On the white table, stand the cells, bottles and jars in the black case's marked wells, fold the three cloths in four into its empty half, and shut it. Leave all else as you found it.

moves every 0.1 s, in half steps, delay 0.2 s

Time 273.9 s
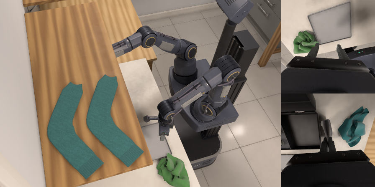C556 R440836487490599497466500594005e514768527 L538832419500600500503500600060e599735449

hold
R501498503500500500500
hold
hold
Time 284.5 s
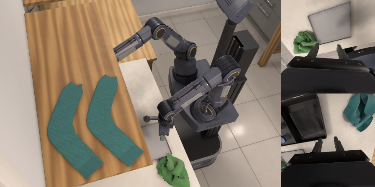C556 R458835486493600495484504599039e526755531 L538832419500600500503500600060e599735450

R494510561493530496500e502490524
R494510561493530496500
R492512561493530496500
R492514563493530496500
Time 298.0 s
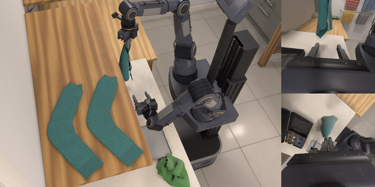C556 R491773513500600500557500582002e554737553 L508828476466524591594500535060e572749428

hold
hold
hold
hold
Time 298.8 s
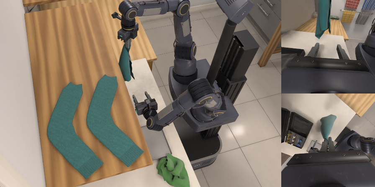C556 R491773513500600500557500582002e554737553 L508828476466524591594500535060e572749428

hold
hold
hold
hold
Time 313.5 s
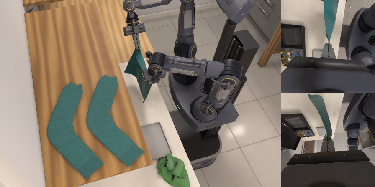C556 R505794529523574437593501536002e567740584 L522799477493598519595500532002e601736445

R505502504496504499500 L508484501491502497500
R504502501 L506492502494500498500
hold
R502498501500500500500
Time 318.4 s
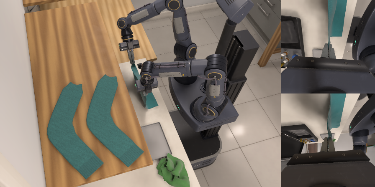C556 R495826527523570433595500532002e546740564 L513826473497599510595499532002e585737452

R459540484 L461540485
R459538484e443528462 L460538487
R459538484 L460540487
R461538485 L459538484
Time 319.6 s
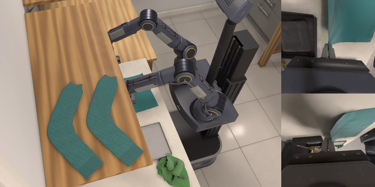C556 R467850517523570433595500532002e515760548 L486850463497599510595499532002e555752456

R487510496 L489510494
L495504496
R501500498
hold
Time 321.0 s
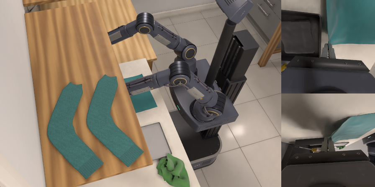C556 R464853516522570433595500532002e513763547 L483853463497599510595499532002e552755456

R525484508 L527484509499500504500e524480510
R528480510499500504500 L532482511499502504500
R532478513e523476506 L536478512498502506500
R537480515499500502500e527476507 L544482515498500506500
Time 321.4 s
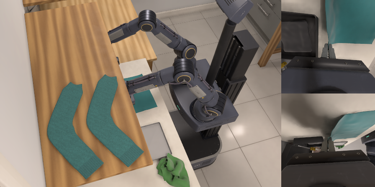C556 R469849518521570432595502532002e517758549 L488850465494599509595502532002e558750458

R540486513499498504500e528476511 L547488516498500506500
R541492516499500504500 L549492517497500508500
R543494517499500504500 L549494518497500508500
R545498515499500504500 L549498518498500506500
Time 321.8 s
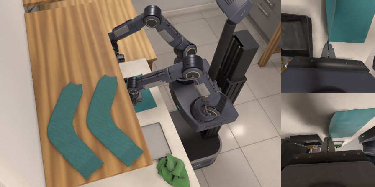C556 R477847521520570432595504532002e523752552 L497847468489599508595508531002e568744458

R544502515499500504500 L549502518497500508500
R541508516 L547508516497500508500
R541512516499500504500 L547512516498500506500
R541518516499500504500 L547518518498500506500
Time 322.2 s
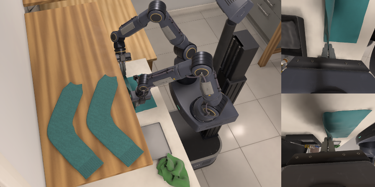C556 R486847524518570431595507532002e528749556 L507848472484598506594514532002e577740459

R539520515501500504500 L547520518497500508500
R538522513 L544522515497500508500
R540524513499500504500 L544524515498500506500
R538528513 L541528516498500506500
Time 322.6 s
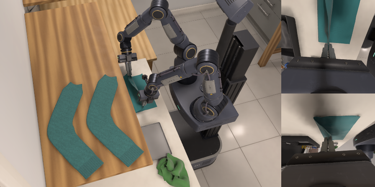C556 R494852528516570431594510532002e530747559 L517852476479598504593519531002e582738461

R533530513499500504500 L539530515498500506500
R532532511e485510499 L538532513498500506500
R528530510499500502500 L532530511
R525524508 L527528509499500504500
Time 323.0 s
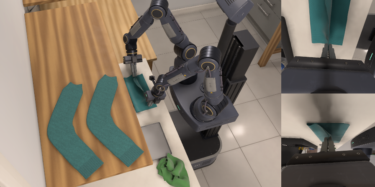C556 R501858530514570430594512531002e529748561 L525859479475597503592523531002e583738466

R519516506499500502500 L521524507
R513512504 L517518506499500502500
R509508503 L512512502499500502500
L506506500
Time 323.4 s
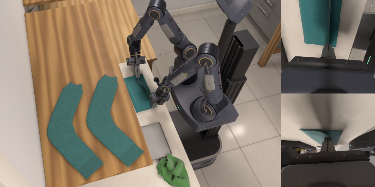C556 R505863532514569429594514532002e526750561 L529864481473596502592525531002e582739471

hold
hold
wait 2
R504498499499500504500
R508498503496500505500
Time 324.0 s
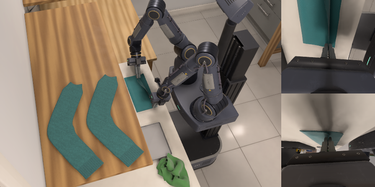C556 R506863532514570429594513532002e526750561 L530865481473596502592525531002e581739472

R513496504494500504500
R515496507494500504500
R516496508494498506500
R515496507494498506500
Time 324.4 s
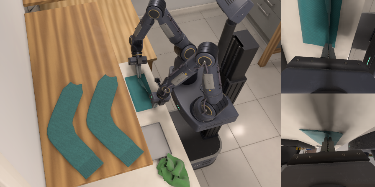C556 R508863533511568427593518531002e527750564 L530865481473596502592525531002e581739472

R513496504494500504500
R511498504497500503500 L503500499
hold
hold
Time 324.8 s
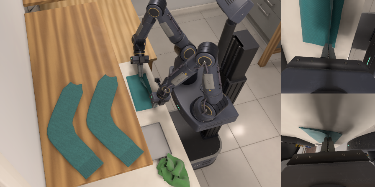C556 R510863534510565425592522531002e527750566 L530865481473596502592525531002e581739472

hold
hold
R503498499500500500540 L502498501500500500534
R503498499500500500540
R502498501500500500540
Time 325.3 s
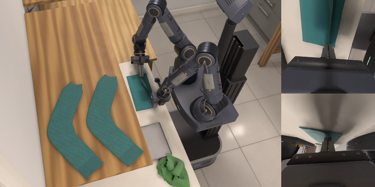C556 R510863535510565425592522531002e527750566 L530865481473596502592525531002e581739472

R502498501499500502540
R501498498499500502536
hold
R503500499
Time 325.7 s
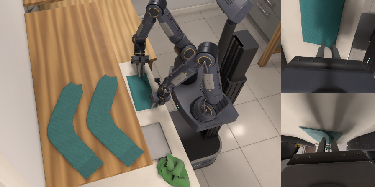C556 R510862535509565424592523531032e527750567 L530865481473596502592525531035e582739472

hold
hold
hold
hold
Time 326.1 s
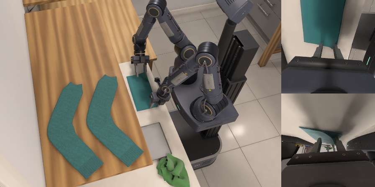C556 R510863535509565424592523531046e527750567 L530865481473596502592525531036e582739472

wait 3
R504498493 L504500499
R506498487
R511500480 L506498500
R515500473 L508498501
R523498474 L512496502
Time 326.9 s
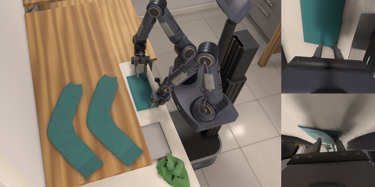C556 R511863532509565424592523531046e527750566 L530865481473596502592525531036e582739472

R532498481 L514494503
R540496494 L518494504
R545492505 L520492504
R541484510 L519484506
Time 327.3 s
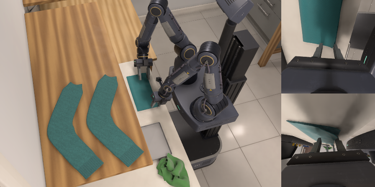C556 R517863528509565424592523531046e530749566 L533864482473596502592525531036e585738472

R532476511 L517476506
R523466512 L514466503e546488490
R515460513 L513460500
R506462513506494500500 L511462493501498498500
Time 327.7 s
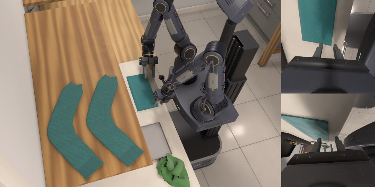C556 R524858531509565424592523531046e539744570 L536859483473596502592525531036e592736471

R499468510514488503503 L508468484500492494500
R491474508520482504500 L503474473501488492500
R485478506523480506505 L503478467501486490500
R484480505523480508500 L502480463501486490500
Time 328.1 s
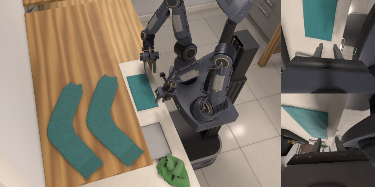C556 R524851534514571431589521540046e553740574 L537852480476597501591522536036e599735465

R484478505525478508503 L502478463502486488500
R484478505525478506500 L501478465500486487500
R482480504523480506500 L503480465499486489500
R483480507523480508500 L503480467501486490500
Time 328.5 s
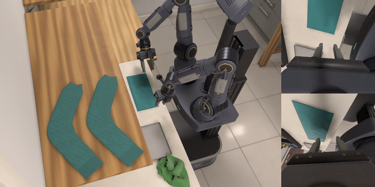C556 R520846535520583448580517557054e559739576 L538847472485599500588513545036e601734459

R483478507525478508504 L501480465501486490500
R483478507525478506500 L501480465500484487500
R484480505523480506500 L503480467499486489500
R485482506519482506500 L503482472501488490500
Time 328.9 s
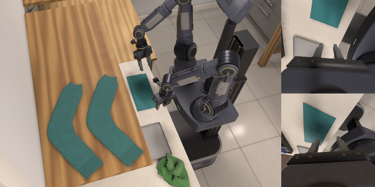C556 R516842536522592467569509571058e560738576 L538843465493600500583506555036e601735455

R490484505515486505500 L504486476501490492500
R492488504513490504500 L502490482500492494500
R495492503510492501500 L502492488
L502494494501498498500
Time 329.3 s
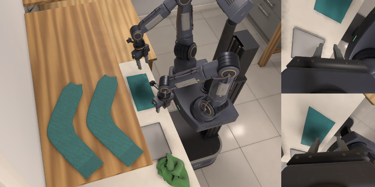C556 R513839537521596482561502579058e560738574 L538840459500600500579500561036e601735453

R500498500 L501498498500498500500
hold
hold
R503500497501496503504 L504498495500498500500
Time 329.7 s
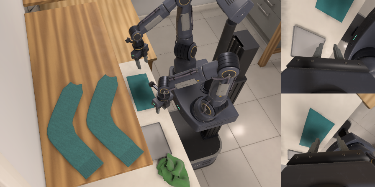C556 R512838538521596484559500581058e559738573 L538840458500600500578500562036e601735453

R503504491501490504507 L502496488500494500503
R501506484500484506500 L500494481500492500500
R498508480502480507512 L500494475500488500504
R499510477503474509500e492496474 L500492468500486500500
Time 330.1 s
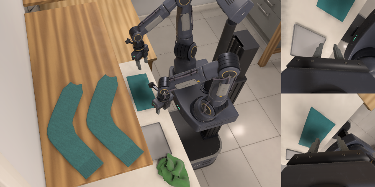C556 R512839536520597486554501584058e559738572 L538839456500600500576500565036e601735452

R499512470502470511506 L501490466500484500500
R500512468502468511500 L499490464500482500500
R499512470501468511505 L500490462500482500505e503502497
R499514472501468511500 L500490462500482500500
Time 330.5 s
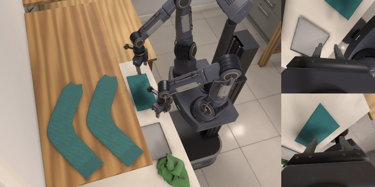C556 R512842530515599492534502594076e557737567 L537837449500600500568499574040e602735450

R499514472503470509505 L501490466499484502500
R498512470503470509500 L499492464499484502500
R498512468503468511505 L500492462498482499504
R498512470503468511500 L499490464498482499500
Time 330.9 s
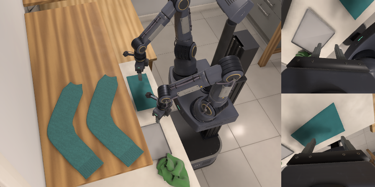C556 R511845523509600497511502599086e554737561 L537836441500600501558500582045e603735448

R498514470501470511503 L500490462500482500500
R499514472501474509500 L499490453500480500500
R502518475502476507500 L500490443500478500500
R503524480501482504500 L498490430500474500500
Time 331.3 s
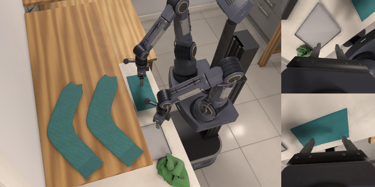C556 R510848517502600499489501599094e553737556 L536834432500600500546500589049e602735447

R505528485499490502500 L497492421500470500500e469502504
R506528487499492502500 L499492415498470499500e462504506
R507528485500492500500 L500492413498470499500e460506499
R507530485500492500500 L499492415500470500500e456508494
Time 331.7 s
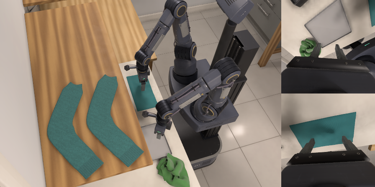C556 R511854513500600500478500598094e550738550 L536832415500600500525499597049e596736447

R506530487498492499500 L496490417500470500500e453510490
R508526490498494499500 L498492423497472501500e455512489
R505520491500494500500 L500494437497478501500
R504514493 L501494452500484500500
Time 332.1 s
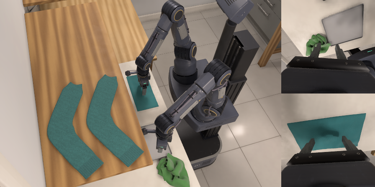C556 R512861510501600500473501596094e546740544 L535830397500600500504500600049e587738445

R502510494499498502500 L500494468500488500500
L501496485
R502502501500498500500 L501498496
hold
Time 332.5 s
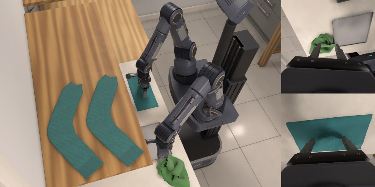C556 R512863508500600500471500596094e545741542 L535830389500600501494500600049e582740443

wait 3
R501498503 L501498503
hold
L501498503
L501498503
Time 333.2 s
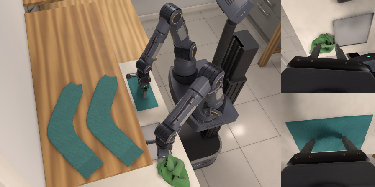C556 R512863508500600500470500595094e544741542 L535830389500600500494500600049e582740443

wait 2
R501500503
R501504503
R501506503
R501506503
R501506503
